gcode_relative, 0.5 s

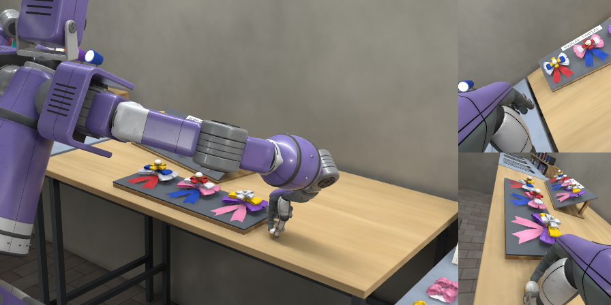R 392 -467 22, -18 10 -98, 51 86 0, 6, tips 15 32 124, 15 63 125, 7 44 66, -10 41 59. L 388 381 249, 0 0 -100, -100 0 0, 96, tips 15 12 123, 21 -106 124, 4 -106 125, -13 -107 122. Base. Camera -797 -1233 690, 75 58 -32, 62 -79 3

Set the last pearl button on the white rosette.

T1 G91 G1 X33.0 Y51.6 Z45.8 A0.2 B0.1 C-11.2 S0.0
T1 M100 (middle) 0.1 1.1 -1.4
